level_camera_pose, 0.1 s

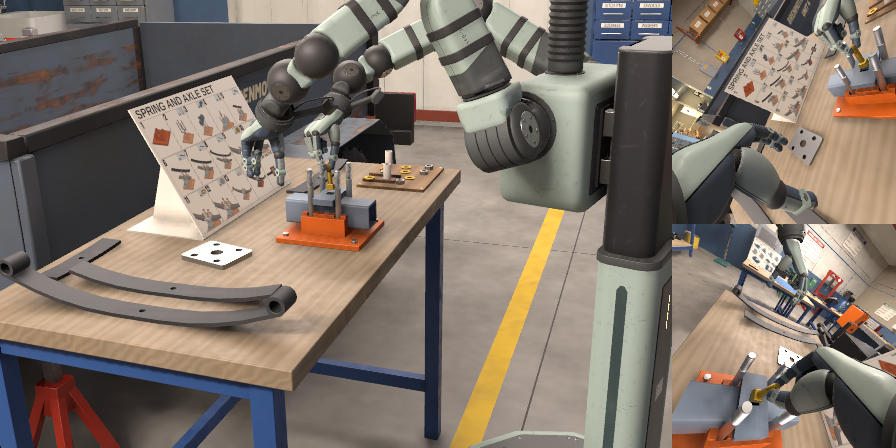R -31 443 1590, 10 96 -28, -79 -9 -60, 0, tips 13 32 104, 13 49 105, 6 37 55, -9 35 49. L -134 395 1364, 0 100 0, 64 0 -77, 67, tips 13 0 104, 19 -79 105, 6 -79 105, -8 -34 55. Base. Camera 1388, -1 34 94, 100 3 0
R492611647510596472421491440000t500500500i500500500m500500500r500500500 L467599591500600500564500423067t500500500i500500500m500500500r500500500 B500500500

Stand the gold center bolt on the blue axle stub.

R492611647510595471421490440000t501507498i500494498r500500501 Lt500501500
